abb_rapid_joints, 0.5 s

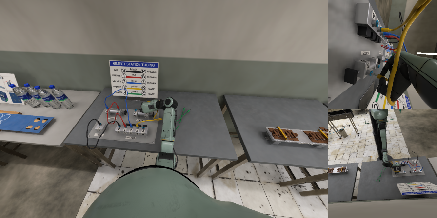R joints 21 25 92 60 -89 -127, 724 -31 99, 81 17 -56, -20 98 1, 0, tips 21 41 129, 26 65 132, 8 55 76, -13 52 67. Torso joints 608. Base. Head -15 48. Camera 106 -20 737, 65 -17 -74, -26 -97 0
MoveAbsJ [21.0,25.1,91.9,60.4,-89.4,-126.7], vmax, fine, tool0;
g_MoveTo 0.0;
Set_thumb [20.7,41.3,129.4];
Set_index [25.7,64.7,132.1];
Set_middle [8.0,54.6,75.5];
Set_ring [-13.4,51.7,67.1];
Set_torso [608.0];
Set_base [0.0,0.0,0.0];
Set_head [-14.8,47.9];

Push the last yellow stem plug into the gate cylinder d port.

MoveAbsJ [21.4,23.4,92.1,62.4,-86.5,-129.3], vmax, fine, tool0;
g_MoveTo 0.3;
Set_thumb [23.7,55.8,122.8];
Set_index [27.7,51.2,123.5];
Set_middle [8.1,54.6,75.1];
Set_ring [-13.5,51.7,67.2];
